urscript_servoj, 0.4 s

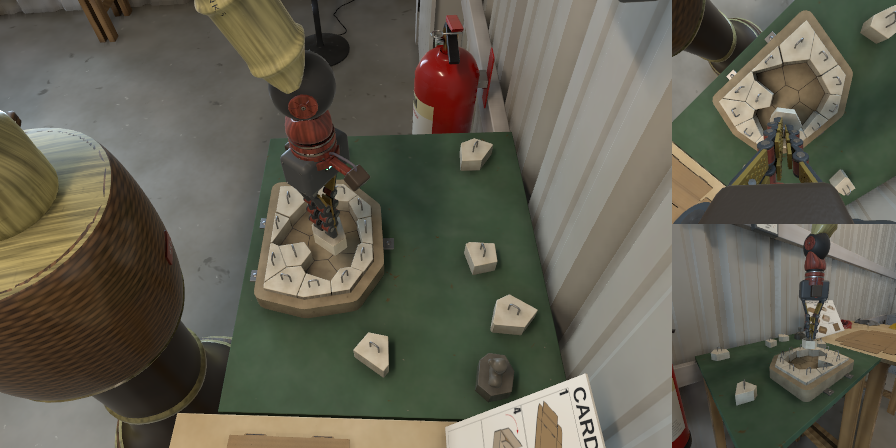R joints 8 11 45 101 2 22 -135, 482 -62 123, 1 1 -100, 81 58 1, 3. Torso joints 418. Base. Camera 436 -567 780, 7 60 -80, 97 -23 -9
servoj([0.1445, 0.1863, 0.7920, 1.7636, 0.0264, 0.3876, -2.3588])
rq_move(249)
set_torso([0.418])
set_base([0.000, 0.000, 0.0000])

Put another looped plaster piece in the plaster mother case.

servoj([0.2078, 0.1951, 0.8293, 1.7871, 0.0012, 0.3283, -2.7095])
rq_move(255)
set_base([0.000, 0.000, 0.0001])
